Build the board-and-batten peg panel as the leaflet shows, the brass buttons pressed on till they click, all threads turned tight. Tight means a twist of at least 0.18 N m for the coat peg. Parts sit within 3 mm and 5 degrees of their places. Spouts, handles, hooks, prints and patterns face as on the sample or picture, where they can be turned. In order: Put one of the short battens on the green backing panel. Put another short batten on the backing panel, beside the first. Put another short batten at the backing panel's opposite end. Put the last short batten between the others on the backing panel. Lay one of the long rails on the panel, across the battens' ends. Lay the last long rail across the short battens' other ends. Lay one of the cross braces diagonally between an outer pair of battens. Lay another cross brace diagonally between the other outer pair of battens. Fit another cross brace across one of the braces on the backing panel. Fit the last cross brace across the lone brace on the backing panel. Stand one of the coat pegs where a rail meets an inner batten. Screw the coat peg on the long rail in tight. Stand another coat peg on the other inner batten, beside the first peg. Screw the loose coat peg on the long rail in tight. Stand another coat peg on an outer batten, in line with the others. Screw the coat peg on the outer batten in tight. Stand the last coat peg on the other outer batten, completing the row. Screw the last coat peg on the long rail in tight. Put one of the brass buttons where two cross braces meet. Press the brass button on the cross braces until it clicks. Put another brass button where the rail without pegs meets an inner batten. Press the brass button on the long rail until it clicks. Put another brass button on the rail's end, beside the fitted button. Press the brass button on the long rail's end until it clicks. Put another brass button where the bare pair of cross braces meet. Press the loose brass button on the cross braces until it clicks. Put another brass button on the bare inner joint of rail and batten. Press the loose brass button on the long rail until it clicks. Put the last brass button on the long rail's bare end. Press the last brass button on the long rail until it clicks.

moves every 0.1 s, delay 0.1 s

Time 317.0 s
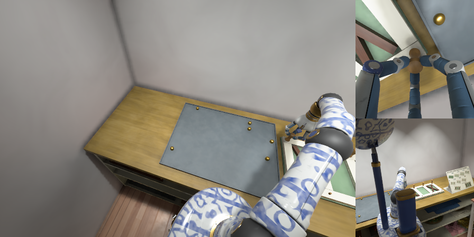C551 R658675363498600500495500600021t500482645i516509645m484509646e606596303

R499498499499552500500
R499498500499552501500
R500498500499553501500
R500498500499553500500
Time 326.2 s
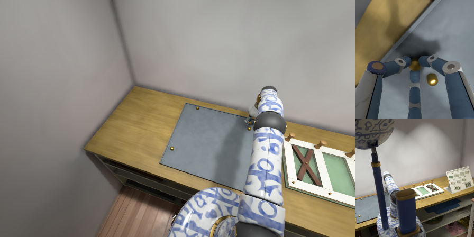C551 R615690396502600504493504400016t500484646i514508646m487508646e577604325

R501491498500499500500
R503482496500496500500
R508475489500490500500
R514472481499484500500
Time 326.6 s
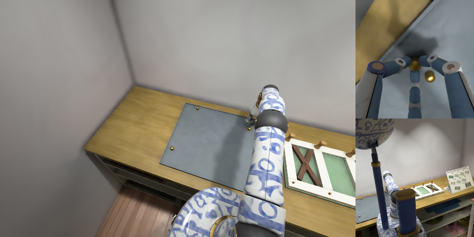C551 R615687395502600504496504400016t500484646i514508646m487508646e577600324

R519473474499478500500
R523477470500474500500
R523483469500473500500
R523487468499473500500
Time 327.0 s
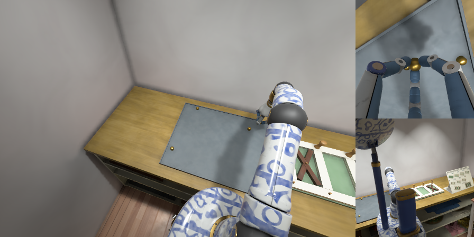C551 R623676385500600504526504404016t500484646i514508646m487508646e581586318

R523489468499472500500
R524491468500472500500
R524493468500472500500
R523495468499472500500
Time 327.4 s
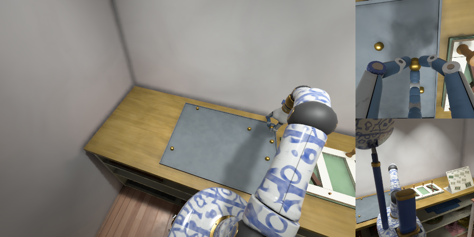C551 R633671372499600505562504422016t500484646i514508646m487508646e587577310

R523496468499472501500e520493479
R524497468499472500500e521494478
R524499468500472500500e519496479
R523500469500472500500
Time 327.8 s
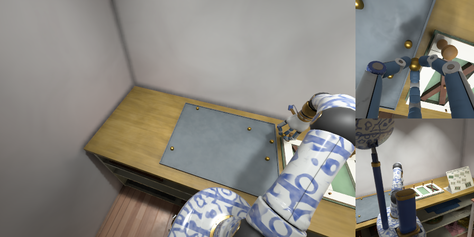C551 R641670360497600504586504449016t500484646i514508646m487508646e595573301

R523501469500473501500
R524502468500472500500
R524504468500472500500
R523506468499472500500
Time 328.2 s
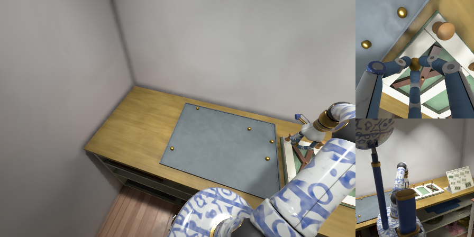C551 R653670345496600503600504493016t500484646i514508646m487508646e602572292

R522509470499473500500i488495494
R520512472500476500500
R516516478500481500500
R511517485500487500500
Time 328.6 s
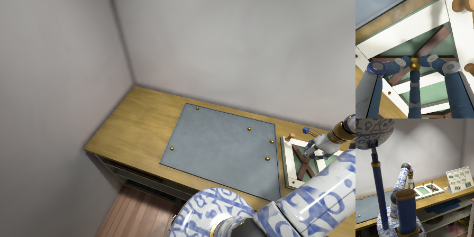C551 R662674332495600501595504532016t500484646i514508646m487508646e609575285

R505513493500493500500
R501506498
R500502500
hold
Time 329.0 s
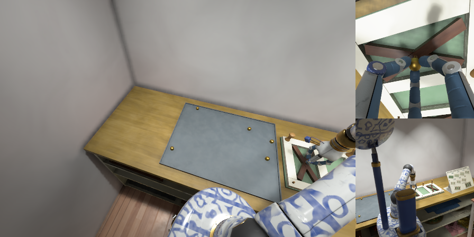C551 R665679328495600500590504544016t500484646i514508646m487508646e612578283

hold
hold
R499501500
R500503499
R500505499
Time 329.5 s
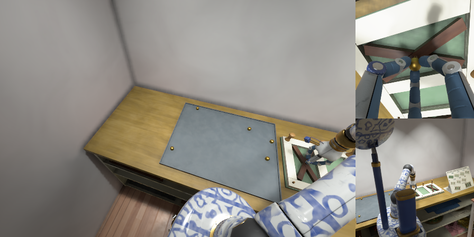C551 R665679328495600500590504544016t500484646i514508646m487508646e612578283

R500506500
R500506500
R500505500
R500505500
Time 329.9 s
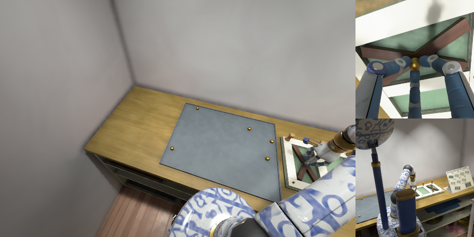C551 R665682328495600500590504544016t500484646i514508646m487508646e613579283

R500505500
R500506500
hold
R500502500
